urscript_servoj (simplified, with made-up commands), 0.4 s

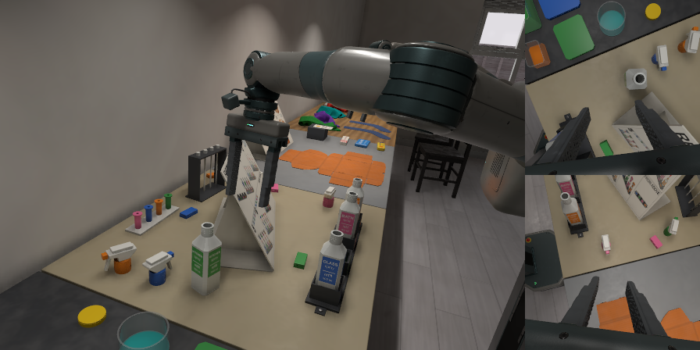R joints 136 69 -126 113 -63 74 150, 527 -359 315, 13 32 -94, 93 -38 0, 47. L joints 111 48 -110 90 -83 90 -64, 653 384 247, 1 14 -99, 97 -23 -2, 78. Torso joints 748. Base. Camera 396 1033 563, 31 -88 -36, -93 -36 9
right: servoj([2.3795, 1.2029, -2.1978, 1.9682, -1.0998, 1.2869, 2.6176])
right: rq_move(162)
left: servoj([1.9306, 0.8338, -1.9208, 1.5683, -1.4505, 1.5709, -1.1173])
left: rq_move(100)
set_torso([0.748])
set_base([0.000, 0.000, 0.0000])

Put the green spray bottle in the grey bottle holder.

right: servoj([2.3811, 1.2047, -2.1976, 1.9703, -1.0997, 1.2883, 2.6184])
left: servoj([1.7665, 0.7509, -1.8613, 1.1620, -1.3843, 1.4821, -1.5219])
left: rq_move(94)
